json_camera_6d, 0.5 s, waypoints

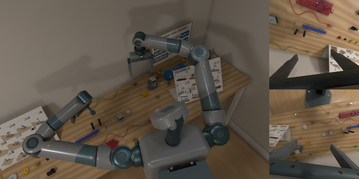R 44 -114 1415, 6 66 75, -97 21 -11, 128. L -359 163 1417, -31 44 84, -52 66 -54, 128. Base. Camera 1435, -6 -66 -75
{"right": {"position": [0.044, -0.114, 1.415], "rotation": [0.229, 0.720, -0.655, -0.971, 0.212, -0.108], "gripper": 0.128}, "left": {"position": [-0.359, 0.163, 1.417], "rotation": [0.794, 0.608, -0.028, -0.525, 0.661, -0.537], "gripper": 0.128}, "base": [0.000, 0.000, 0.000]}

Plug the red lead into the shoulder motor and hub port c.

{"right": {"position": [0.043, -0.114, 1.414], "rotation": [0.230, 0.720, -0.654, -0.971, 0.212, -0.108], "gripper": 0.128}, "left": {"position": [-0.360, 0.163, 1.417], "rotation": [0.794, 0.607, -0.028, -0.525, 0.661, -0.536], "gripper": 0.128}, "base": [0.051, -0.051, 0.257]}
